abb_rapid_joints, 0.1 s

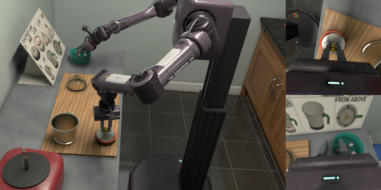R joints 18 50 -40 75 -8 -29 -120, 614 -419 103, 71 -17 -69, -10 -98 14, 34. L joints 61 46 -97 95 -63 -22 57, 405 205 77, 0 0 -100, 98 21 0, 21. Torso joints 884. Base. Camera 364 1357 1148, -7 -80 -60, -99 2 10
T_ROB_R: MoveAbsJ [17.5,49.5,-39.6,75.0,-8.0,-29.1,-120.1], vmax, fine, tool0;
T_ROB_R: g_MoveTo 33.7;
T_ROB_L: MoveAbsJ [60.9,45.7,-96.9,94.8,-63.0,-22.1,57.1], vmax, fine, tool0;
T_ROB_L: g_MoveTo 20.5;
Set_torso [883.8];
Set_base [0.0,0.0,0.0];

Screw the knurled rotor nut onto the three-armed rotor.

T_ROB_R: MoveAbsJ [17.5,49.6,-39.6,75.1,-8.1,-29.1,-120.0], vmax, fine, tool0;
T_ROB_L: MoveAbsJ [63.8,44.9,-101.4,94.8,-60.9,-20.7,29.6], vmax, fine, tool0;
T_ROB_L: g_MoveTo 0.0;
Set_base [0.0,-0.1,0.0];
